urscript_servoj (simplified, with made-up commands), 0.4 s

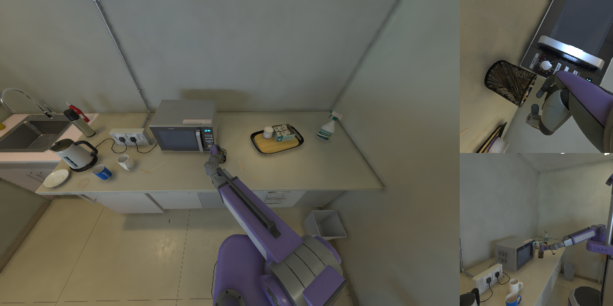R joints -37 68 74 -86 -37 21, 669 268 104, 68 -63 -36, 66 75 -7, 3, tips 18 32 104, 18 64 105, 7 37 86, -9 31 78, -18 32 69. Torso joints 697. Base. Camera 31 178 879, 62 5 -78, 8 -100 0
servoj([-0.6402, 1.1905, 0.074, -1.5067, -0.6530, 0.3690])
rq_move(247)
set_thumb([0.018, 0.032, 0.104])
set_index([0.018, 0.064, 0.105])
set_middle([0.007, 0.037, 0.086])
set_ring([-0.009, 0.031, 0.078])
set_little([-0.018, 0.032, 0.069])
set_torso([0.697])
set_base([0.000, 0.000, 0.0000])

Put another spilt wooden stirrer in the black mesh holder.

servoj([-0.5335, 1.2886, 0.024, -0.7477, -0.4947, -0.3990])
rq_move(246)
set_thumb([0.017, 0.032, 0.104])
set_index([0.018, 0.063, 0.105])
set_middle([0.007, 0.037, 0.087])
set_ring([-0.009, 0.031, 0.077])
set_little([-0.018, 0.032, 0.070])
